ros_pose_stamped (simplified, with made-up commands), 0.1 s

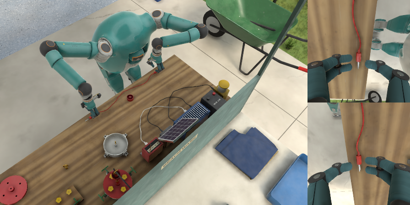R 290 -497 47, 1 0 -100, 100 0 1, 27, tips 0 -23 130, 12 21 131, -12 22 130. L 284 39 47, 0 0 -100, -100 0 0, 27, tips 0 22 129, 12 -21 131, -12 -22 131. Base. Camera 1133 -866 1459, -38 41 -83, 68 73 5
right_pose: {position: {x: 0.2896, y: -0.4967, z: 0.0475}, orientation: {x: 0.706, y: 0.708, z: 0.004, w: 0.005}}
right_gripper: {position: 0.0269}
right_thumb: {thumb_x: 0.0000, thumb_y: -0.0226, thumb_z: 0.1297}
right_index: {index_x: 0.0115, index_y: 0.0213, index_z: 0.1309}
right_middle: {middle_x: -0.0115, middle_y: 0.0217, middle_z: 0.1303}
left_pose: {position: {x: 0.2839, y: 0.0388, z: 0.0470}, orientation: {x: -0.708, y: 0.706, z: 0.002, w: 0.001}}
left_gripper: {position: 0.0267}
left_thumb: {thumb_x: 0.0000, thumb_y: 0.0222, thumb_z: 0.1293}
left_index: {index_x: 0.0115, index_y: -0.0215, index_z: 0.1306}
left_middle: {middle_x: -0.0115, middle_y: -0.0217, middle_z: 0.1309}
base: {forward: 0.0000, left: 0.0000, turn_left: 0.000}

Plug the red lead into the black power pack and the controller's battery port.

right_pose: {position: {x: 0.2887, y: -0.4970, z: 0.0205}, orientation: {x: 0.705, y: 0.709, z: 0.003, w: 0.007}}
right_gripper: {position: 0.0272}
right_thumb: {thumb_x: 0.0000, thumb_y: -0.0227, thumb_z: 0.1296}
right_index: {index_x: 0.0115, index_y: 0.0215, index_z: 0.1308}
right_middle: {middle_x: -0.0115, middle_y: 0.0219, middle_z: 0.1303}
left_pose: {position: {x: 0.2839, y: 0.0387, z: 0.0210}, orientation: {x: -0.711, y: 0.703, z: -0.002, w: -0.001}}
left_gripper: {position: 0.0271}
left_thumb: {thumb_x: 0.0000, thumb_y: 0.0223, thumb_z: 0.1293}
left_index: {index_x: 0.0115, index_y: -0.0220, index_z: 0.1305}
left_middle: {middle_x: -0.0115, middle_y: -0.0219, middle_z: 0.1308}
base: {forward: -0.0001, left: -0.0001, turn_left: 0.000}
